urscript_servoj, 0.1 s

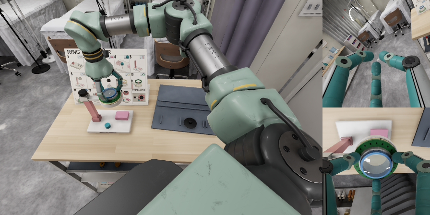R joints 103 29 -104 84 -110 102 3, 559 -166 1020, -1 -2 -100, -95 -31 2, 63, tips 0 -40 146, 34 20 147, -35 20 147. L joints -48 29 80 132 -77 61 -159, 256 475 1121, 96 -27 -10, -28 -94 -18, 12, tips 0 14 147, 12 -7 146, -13 -7 146. Torso joints 390. Base. Head -40 49. Camera 83 -49 1422, 50 -42 -75, -64 -77 0
servoj([1.7969, 0.4979, -1.8158, 1.4622, -1.9250, 1.7887, 0.0541]) # right
rq_move(141) # right
set_thumb([0.000, -0.040, 0.146]) # right
set_index([0.034, 0.020, 0.147]) # right
set_middle([-0.035, 0.020, 0.147]) # right
servoj([-0.8396, 0.5008, 1.4045, 2.2967, -1.3398, 1.0696, -2.7696]) # left
rq_move(233) # left
set_thumb([0.000, 0.014, 0.147]) # left
set_index([0.012, -0.007, 0.146]) # left
set_middle([-0.013, -0.007, 0.146]) # left
set_torso([0.390])
set_base([0.000, 0.000, 0.0000])
set_head([-0.6974, 0.8512])

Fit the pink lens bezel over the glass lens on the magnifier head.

servoj([1.7996, 0.4984, -1.8158, 1.4621, -1.9239, 1.7909, 0.0523]) # right
rq_move(137) # right
set_thumb([0.000, -0.041, 0.147]) # right
set_index([0.035, 0.020, 0.147]) # right
set_middle([-0.035, 0.021, 0.147]) # right
set_middle([-0.012, -0.007, 0.146]) # left
set_base([0.000, 0.000, 0.0002])
